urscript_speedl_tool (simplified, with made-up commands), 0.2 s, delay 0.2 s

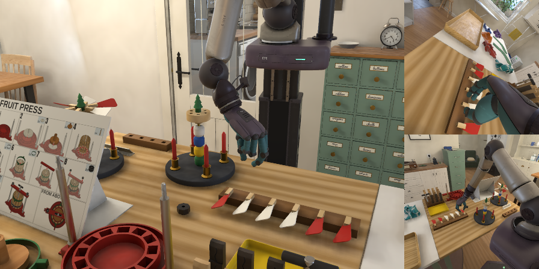R 113 413 880, -4 100 4, 76 5 -64, 22, tips 15 28 124, 24 65 126, 6 65 125, -10 40 66, -22 39 60. Base. Camera 537, -1 36 93, 100 3 0

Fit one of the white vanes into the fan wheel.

speedl(in_tool([-0.025, 0.020, 0.082, 0.02, -0.02, -0.14]), a=5)
rq_move(195)
set_thumb([0.000, 0.000, 0.000])
set_index([0.000, 0.000, 0.000])
set_middle([0.000, 0.000, 0.000])
set_ring([0.000, 0.000, 0.000])
set_little([0.000, 0.000, 0.000])
set_base([0.000, 0.000, 0.00])
